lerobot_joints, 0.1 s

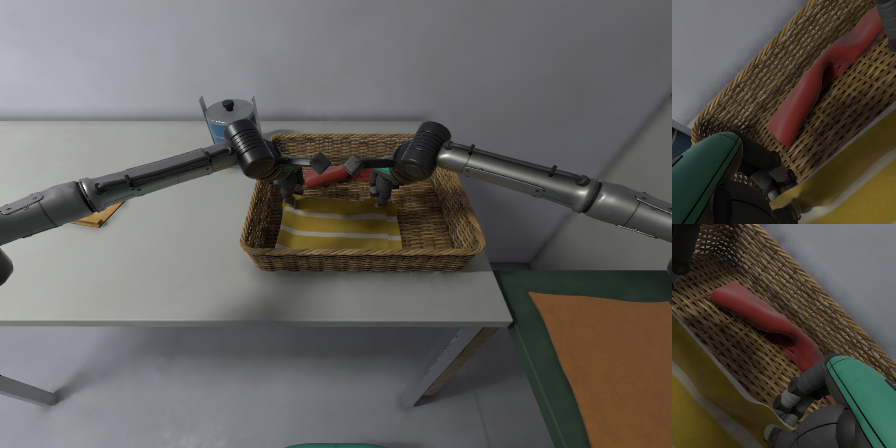R joints 77 37 -84 91 46 -60 52, 592 -95 53, 0 0 -100, 98 18 0, 0, tips 19 40 123, 23 55 126, 7 54 125, -10 43 56, -22 42 51. L joints 76 36 -82 90 46 -61 51, 596 94 54, 0 1 -100, -98 18 1, 0, tips 16 -40 123, 25 -56 125, 5 -55 125, -10 -43 56, -22 -42 51. Torso joints 263. Base. Head 0 42. Camera 128 0 495, 67 0 -74, 0 -100 0
{"right_j1.pos": 77.0, "right_j2.pos": 37.5, "right_j3.pos": -83.7, "right_j4.pos": 91.4, "right_j5.pos": 46.5, "right_j6.pos": -59.7, "right_j7.pos": 52.4, "right_grip.pos": 0, "right_thumb_x.pos": 19.5, "right_thumb_y.pos": 39.9, "right_thumb_z.pos": 123.2, "right_index_x.pos": 23.1, "right_index_y.pos": 55.4, "right_index_z.pos": 125.6, "right_middle_x.pos": 6.7, "right_middle_y.pos": 53.9, "right_middle_z.pos": 124.6, "right_ring_x.pos": -9.9, "right_ring_y.pos": 43.3, "right_ring_z.pos": 55.7, "right_little_x.pos": -21.8, "right_little_y.pos": 41.9, "right_little_z.pos": 50.7, "left_j1.pos": 76.2, "left_j2.pos": 36.4, "left_j3.pos": -82.3, "left_j4.pos": 90.3, "left_j5.pos": 45.9, "left_j6.pos": -60.9, "left_j7.pos": 51.4, "left_grip.pos": 0, "left_thumb_x.pos": 15.9, "left_thumb_y.pos": -40.0, "left_thumb_z.pos": 123.0, "left_index_x.pos": 24.6, "left_index_y.pos": -55.6, "left_index_z.pos": 124.9, "left_middle_x.pos": 5.1, "left_middle_y.pos": -55.1, "left_middle_z.pos": 124.6, "left_ring_x.pos": -10.5, "left_ring_y.pos": -42.8, "left_ring_z.pos": 56.0, "left_little_x.pos": -21.8, "left_little_y.pos": -41.6, "left_little_z.pos": 51.0, "t1.pos": 263.3, "forward.pos": 0.0, "left.pos": 0.0, "turn_left.pos": 0.0, "pan.pos": 0.0, "tilt.pos": 42.0}

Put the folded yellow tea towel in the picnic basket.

{"right_j1.pos": 76.8, "right_j2.pos": 35.8, "right_j3.pos": -83.5, "right_j4.pos": 87.8, "right_j5.pos": 46.8, "right_j6.pos": -58.3, "right_j7.pos": 50.8, "right_grip.pos": 0, "right_thumb_x.pos": 17.4, "right_thumb_y.pos": 56.7, "right_thumb_z.pos": 116.8, "right_index_x.pos": 21.4, "right_index_y.pos": 43.9, "right_index_z.pos": 121.2, "right_middle_x.pos": 5.8, "right_middle_y.pos": 45.4, "right_middle_z.pos": 120.0, "right_ring_x.pos": -10.0, "right_ring_y.pos": 43.6, "right_ring_z.pos": 55.5, "right_little_x.pos": -21.4, "right_little_y.pos": 41.9, "right_little_z.pos": 50.7, "left_j1.pos": 76.1, "left_j2.pos": 34.6, "left_j3.pos": -82.1, "left_j4.pos": 86.6, "left_j5.pos": 45.9, "left_j6.pos": -59.4, "left_j7.pos": 49.9, "left_grip.pos": 0, "left_thumb_x.pos": 17.2, "left_thumb_y.pos": -55.6, "left_thumb_z.pos": 116.4, "left_index_x.pos": 21.2, "left_index_y.pos": -46.4, "left_index_z.pos": 120.9, "left_middle_x.pos": 5.0, "left_middle_y.pos": -45.5, "left_middle_z.pos": 119.8, "left_ring_x.pos": -10.7, "left_ring_y.pos": -42.8, "left_ring_z.pos": 55.8, "left_little_x.pos": -21.4, "left_little_y.pos": -41.6, "left_little_z.pos": 51.1, "t1.pos": 263.3, "forward.pos": 0.0, "left.pos": 0.0, "turn_left.pos": 0.0, "pan.pos": 0.0, "tilt.pos": 42.1}
